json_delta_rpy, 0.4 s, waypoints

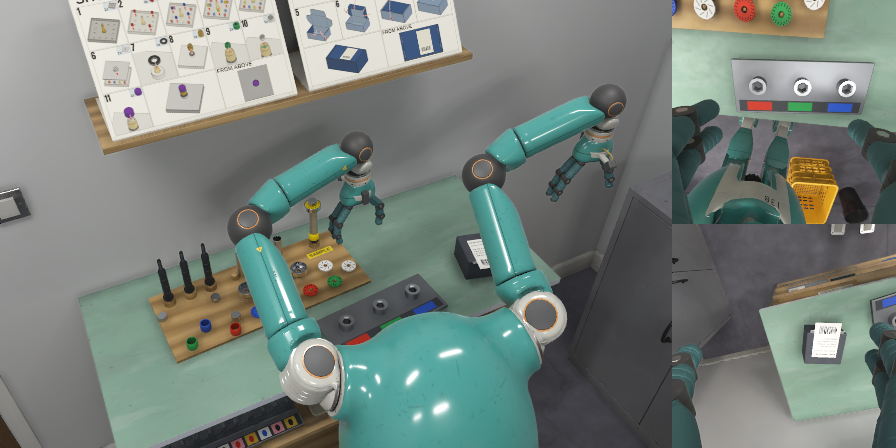R 342 -490 405, 0 0 -100, 0 100 0, 126, tips 0 -75 146, 12 74 147, -12 74 147. L 460 21 300, -3 -1 -100, 25 -97 1, 101, tips 0 60 146, 12 -58 147, -12 -58 147. Base. Camera -671 374 1376, 72 -19 -67, -26 -96 -1

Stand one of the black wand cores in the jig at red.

{"right": {"position": {"x": -0.2, "y": 0.0, "z": 0.0}}, "left": {"position": {"x": 27.9, "y": 95.8, "z": -10.4}, "rotation": {"roll": -1.0, "pitch": 4.4, "yaw": 26.2}, "grip": 0.59, "thumb": {"thumb_x": 0.0, "thumb_y": -10.5, "thumb_z": 0.0}, "index": {"index_x": 0.0, "index_y": 18.0, "index_z": -0.1}, "middle": {"middle_x": 0.0, "middle_y": 18.0, "middle_z": -0.1}}, "base": {"forward": -0.1, "left": 0.2, "turn_left": 0.0}}
